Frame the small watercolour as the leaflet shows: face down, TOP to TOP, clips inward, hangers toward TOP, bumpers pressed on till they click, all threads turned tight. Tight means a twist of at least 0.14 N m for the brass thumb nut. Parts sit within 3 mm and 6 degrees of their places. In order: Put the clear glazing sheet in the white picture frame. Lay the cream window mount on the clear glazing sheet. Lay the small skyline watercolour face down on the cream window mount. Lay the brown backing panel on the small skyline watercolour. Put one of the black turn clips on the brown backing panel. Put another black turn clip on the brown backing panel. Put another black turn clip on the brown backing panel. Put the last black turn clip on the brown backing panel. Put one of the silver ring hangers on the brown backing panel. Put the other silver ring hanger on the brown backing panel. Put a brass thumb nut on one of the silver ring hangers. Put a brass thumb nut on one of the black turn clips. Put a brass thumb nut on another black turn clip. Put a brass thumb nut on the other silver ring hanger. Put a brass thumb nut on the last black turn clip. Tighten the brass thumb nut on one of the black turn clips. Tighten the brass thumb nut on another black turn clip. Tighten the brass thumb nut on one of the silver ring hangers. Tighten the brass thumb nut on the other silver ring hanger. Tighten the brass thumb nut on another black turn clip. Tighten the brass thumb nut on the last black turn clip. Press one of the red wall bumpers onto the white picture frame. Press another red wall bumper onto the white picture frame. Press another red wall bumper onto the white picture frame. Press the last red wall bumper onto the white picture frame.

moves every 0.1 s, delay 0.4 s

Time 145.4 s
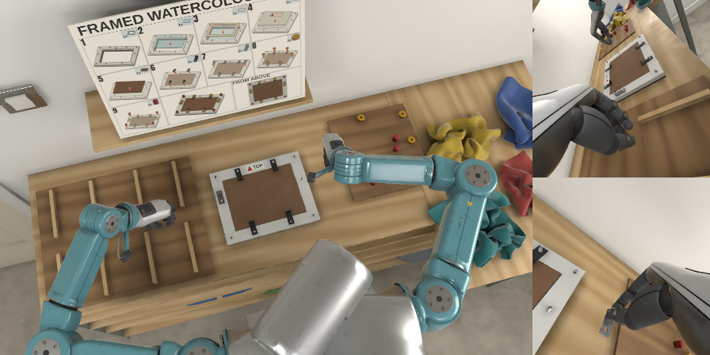C569 R537818386500600500493500600000t515541624i517552625m507544564e612770352 L431812340500600500419500442005t515463625i524443625m506443626e391768260

hold
hold
hold
R499502497504496494500
R497504495507494489500
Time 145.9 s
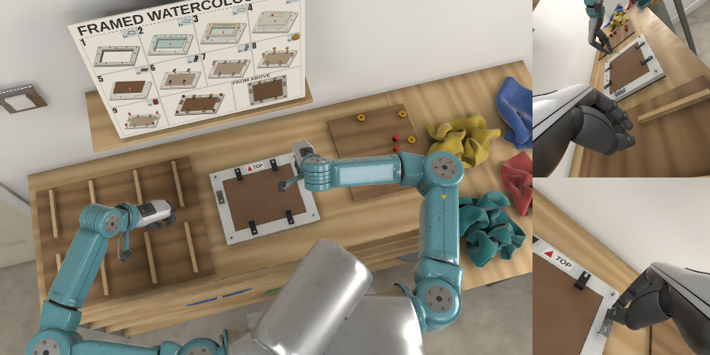C569 R521820383500600500488500599000t515541624i517552625m507545563e598771356 L431812340500600500419500442005t515463625i524443625m506443626e391768260

R497504496505495491500
R500503499502498496500
R501502501
R501502501
R501502501
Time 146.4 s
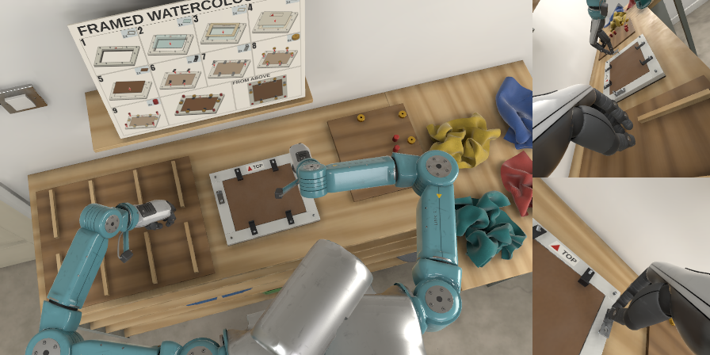C569 R521821381509599506483496598000t515541624i517552625m507545563e595771357 L431812339500600500419500442005t515463625i524443625m506443626e391768259

R501503501
R500504501
R500505500
R500505499
R500505499
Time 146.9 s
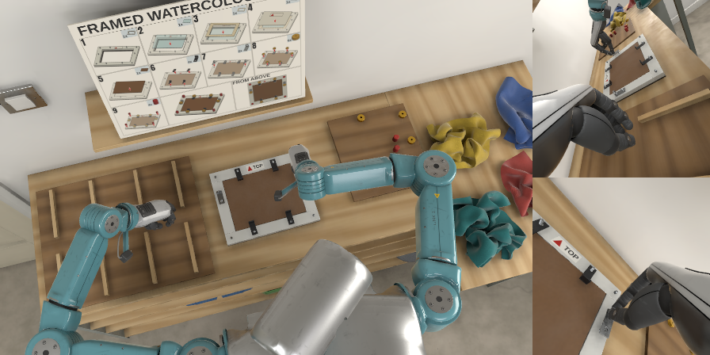C569 R521822382511599507482495598000t515541624i517552625m507545563e594771357 L431812340500600500419500442005t515463625i524443625m506443626e391768259

hold
hold
hold
Rt501505498i501495498
Rt499500500i500499500
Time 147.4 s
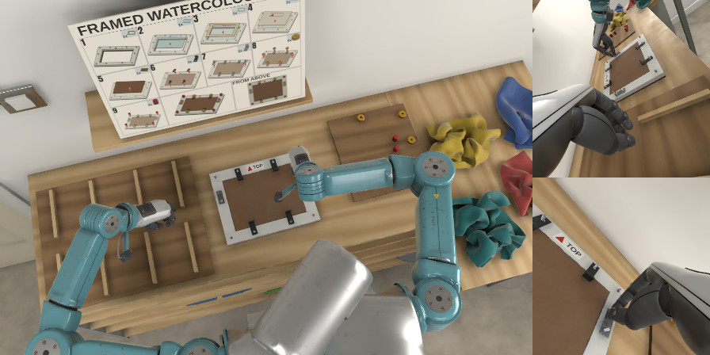C569 R521825382511599507482495598000t515542624i517552625m507545563e594773356 L431812340500600500419500442005t515463625i524443625m506443626e391768259

Rt500499500i500501500
Rt500498500i500501500
Rt501498500i500502500
Rt501497500i500503500
Rt500492500i499508500m500499504
hold
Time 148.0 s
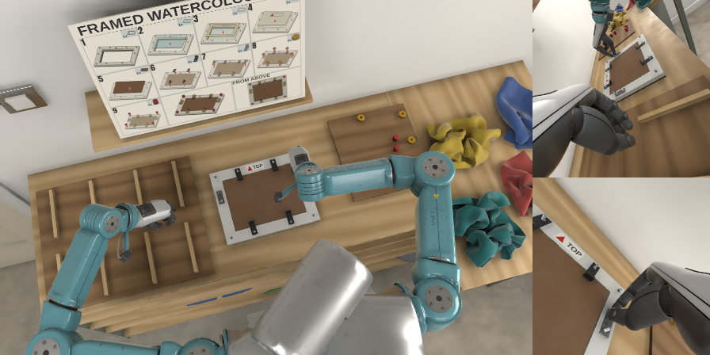C569 R521825382511599507482495598000t515540624i516554626m507545563e594773356 L431812340500600500419500442005t515463625i524443625m506443626e391768259

Rm500499508
Rt500497500
R500498500t500497500m499501504
R500495500m499500502
R504490504500498500500t500492501i500505500m500500502
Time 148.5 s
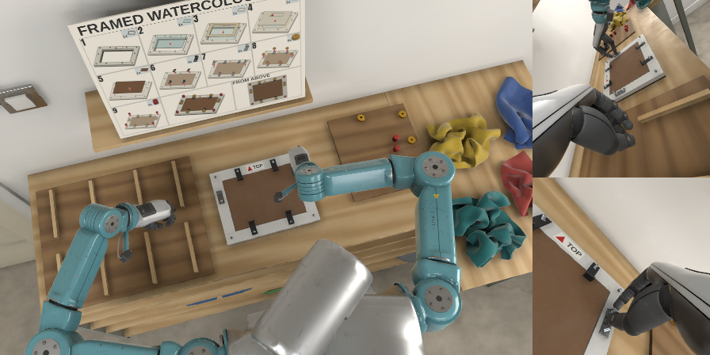C569 R521825382511599507482495598003t515534624i516560625m507544566e594773356 L431812340500600500419500442005t515463625i524443625m506443626e391768259

R511485510500495501500t500492501i499507500m500500502
R522486521499488501500t500495500m500500502e535488494
R536492533498479502500i500503500e553490486
R547499543496473503500i500501500e560494479
R552500547496470503500e552495477
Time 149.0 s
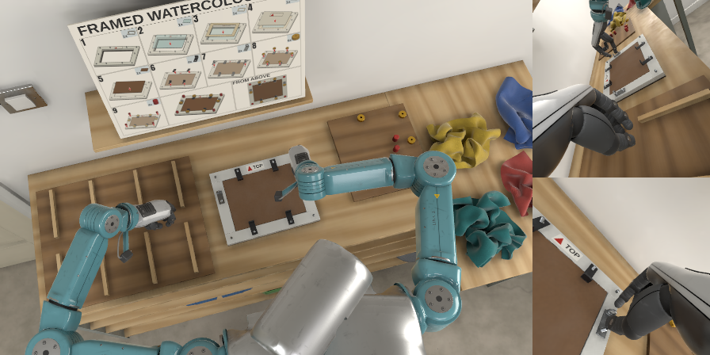C569 R522823382511599507481495598009t515529624i516563626m506543572e595772356 L431812339500600500419500442005t515463625i524443625m506443626e391768259

R551500546497470503500e536493481
R546499543498473503500
R542499540498475502500
R539500537498477501500
R536500535498477501500
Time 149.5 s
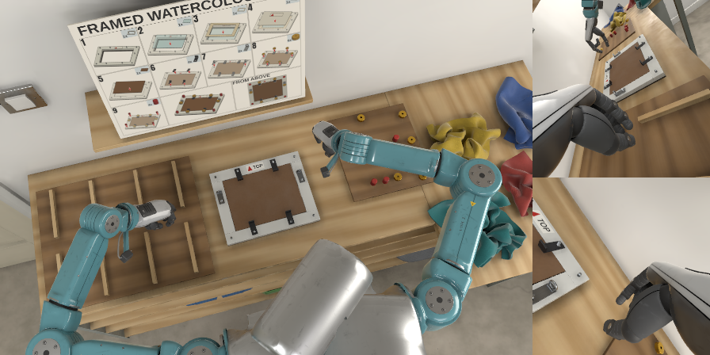C569 R541819400505600505445499584017t515524624i515569626m506544574e619767349 L431812340500600500419500442005t515463625i524443625m506443626e391768259

R529503527498481501500
R518510517499488500500
R510512508500494499500
hold
hold
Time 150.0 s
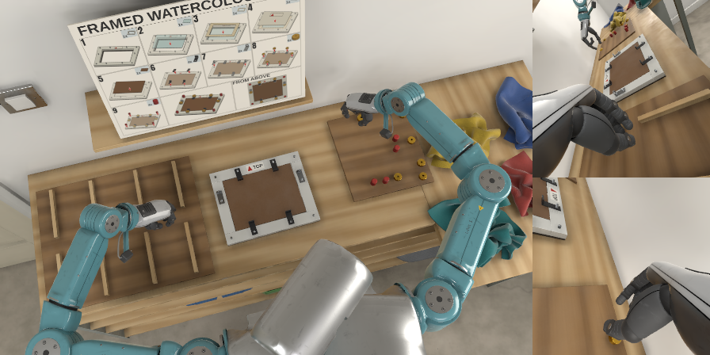C569 R563819420500600501415500552017t515524624i515569626m506544574e620769348 L431812340500600500419500442005t515463625i524443625m506443626e391768259

hold
R501506501
R501512501
R500514500
R500511500t500502500i500497500
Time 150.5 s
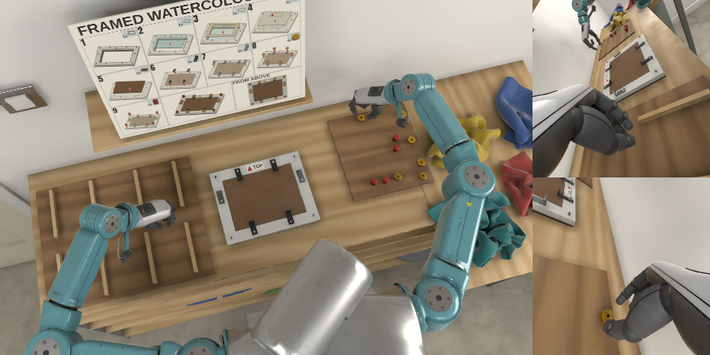C569 R568822425500600500409500541017t515524624i515569626m506544574e614771351 L431812339500600500419500442005t515463625i524443625m506443626e391768259

R500506500t500505500i500494500
hold
R500500500t500504500i500494500
Rt500504500i500494500
Rt500500499i500498499
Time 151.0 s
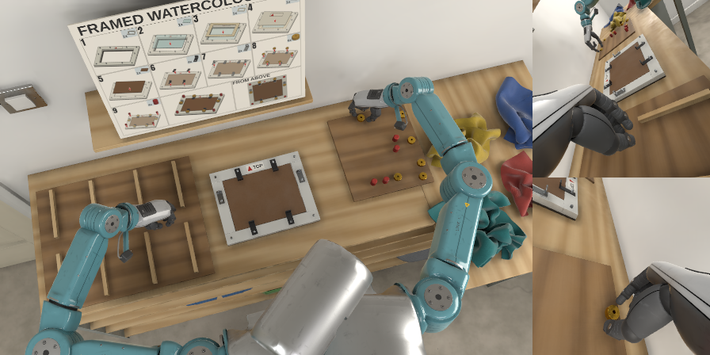C569 R568827425500600500409500541017t515524624i515569626m506544574e614774351 L431812340500600500419500442005t515463625i524443625m506443626e391768259

Rt500504499i501495498m500500499
Rt501508498i502491497m500500497
Rt501511497i501490497
Ri501491497m500500497
R499498500t501511497m500500497
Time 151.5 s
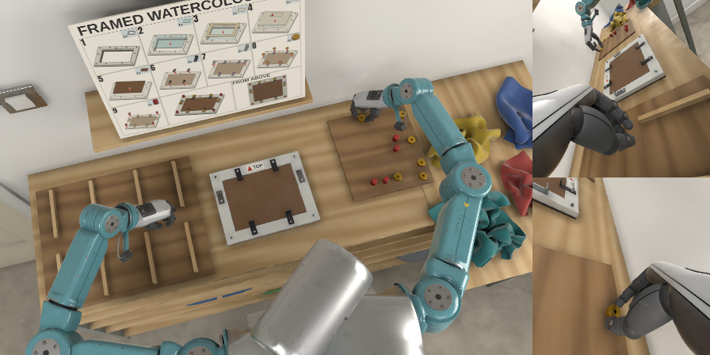C569 R568828425500600500409500541009t515529624i515562626m506543574e613774351 L431812339500600500419500442005t515463625i524443625m506443626e391768259

R498488499m500500497
R495477497t500510498i501490497m500500497
R484477489500499500500e508487498
R471485481m500500497e508489498
R458493473500498500500e505494498
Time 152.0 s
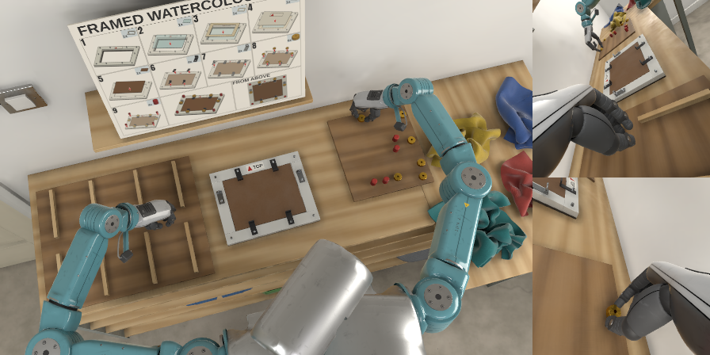C569 R568828425500600500409500542007t515530624i515561625m506544570e613774351 L431812340500600500419500442005t515463625i524443625m506443626e391768259

R450497468500498500500m500500497e500496500
R446499465500498500500e495497503
R445501465500498501500m500501498e490497505
R445501465500497501500e484497507
R445499465e479496509
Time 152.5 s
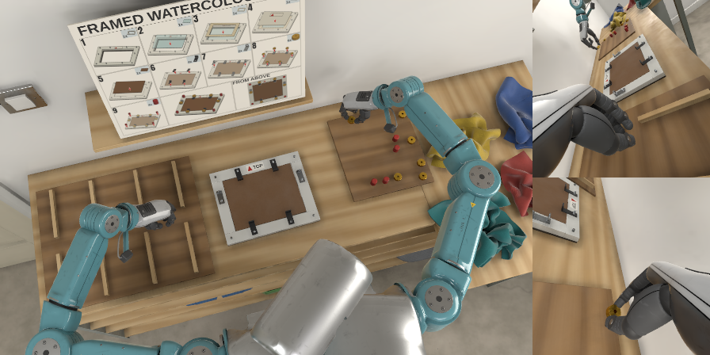C569 R557819418501600500408500540008t515530624i515561625m506544566e617769350 L431812340500600500419500442005t515463625i524443625m506443626e391768259

R446500464499498500500e475496510
R446501465499498500500e470497510
R445499465500497500500e466497509
R445500464e463497508
R446500465500498501500e460498506
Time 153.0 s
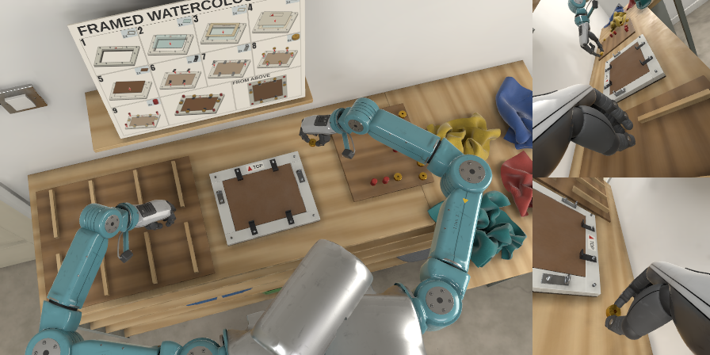C569 R528819399500600501407500537008t515530624i515561625m507545563e610767353 L431812339500600500419500442005t515463625i524443625m506443626e391768260

R446500465500498501500e457498504
R446500465500498500500e454498501
R446500465500497500500e451499499
R450500468e454500496
R457501472500498501500e460501493
